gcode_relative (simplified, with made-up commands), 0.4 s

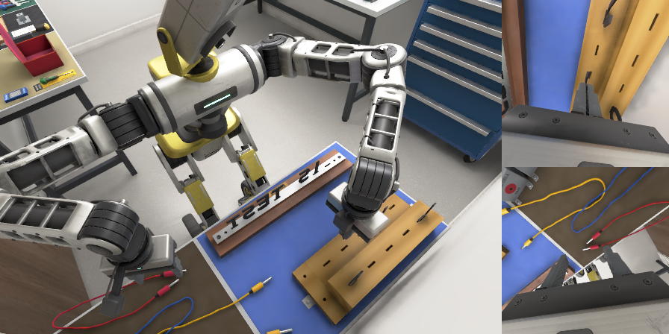R 364 -300 878, 0 0 -100, -44 -90 0, 66. L 503 79 829, 0 0 -100, 100 4 0, 2. Base. Camera 631 -213 1439, -53 29 -79, 56 82 -7

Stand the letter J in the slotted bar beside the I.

T2 G91 G1 X-71.5 Y55.8 Z3.8 A0.0 B-0.1 C-0.5 S0.0
